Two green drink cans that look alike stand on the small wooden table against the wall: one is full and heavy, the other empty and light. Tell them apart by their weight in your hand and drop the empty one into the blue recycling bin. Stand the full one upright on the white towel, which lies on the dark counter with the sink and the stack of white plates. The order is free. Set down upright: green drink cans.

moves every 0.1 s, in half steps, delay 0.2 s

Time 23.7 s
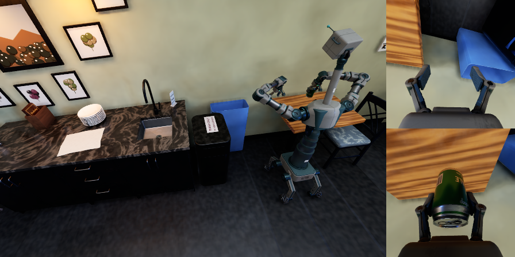C542 R793762659499594534400499500066e870717621 L691762644493596525404500472086e629715584

B489526503
B487530504
B485534505
B483538506
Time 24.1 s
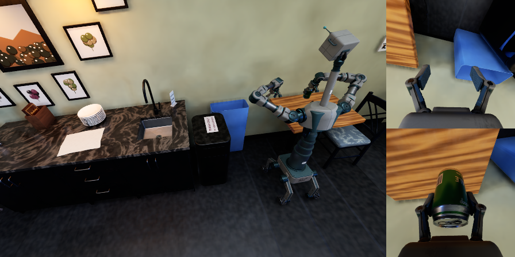C542 R779762653499594534400499499066e856717615 L678762637493596525404500471086e616715575

B482542506
B481545506
B479548507
B478551507
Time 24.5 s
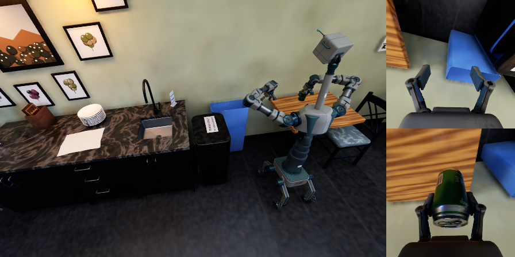C542 R763762644499594534400499497066e843717609 L662762626492596525405500470086e604715565

B477554507
B475557508
B474560509
B474562509
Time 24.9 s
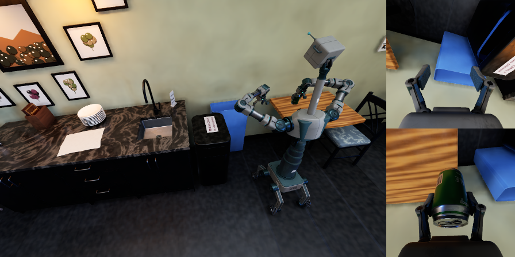C542 R737762629498594534400499495066e815717595 L636762609492596525406500467086e577715545

B473563509
B472564509
B471566509
B471567510
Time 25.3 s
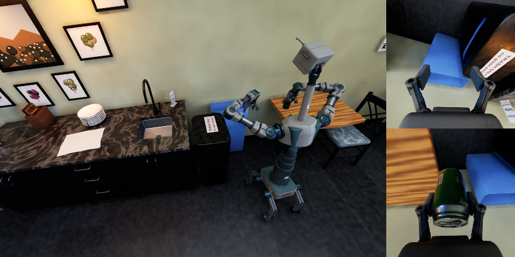C542 R708762613497594534400500492066e788717580 L608762589491596525406500465086e551715524

B471568510
B471568509
B470568509
B470567510
